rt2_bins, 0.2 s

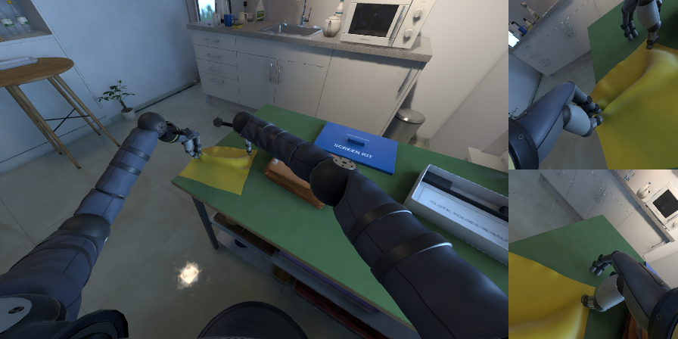R 717 101 18, 9 -2 -100, 98 -15 9, 51, tips 15 14 124, 23 80 125, 6 80 125, -10 40 66, -21 39 60. L 637 313 22, 1 -7 -100, -98 20 -2, 0, tips 18 -33 123, 23 -46 124, 5 -41 122, -10 -42 56, -22 -42 51. Base. Camera 129 11 502, 68 10 -72, 14 -99 0

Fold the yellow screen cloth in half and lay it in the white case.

0 128 128 128 128 128 128 128 128 128 128 128 128 128 128 128 128 128 128 128 128 128 128 128 128 128 128 128 128 255 128 128 128 128 128 128 128 128 128 128 128 128 128 128 128 128 128 128
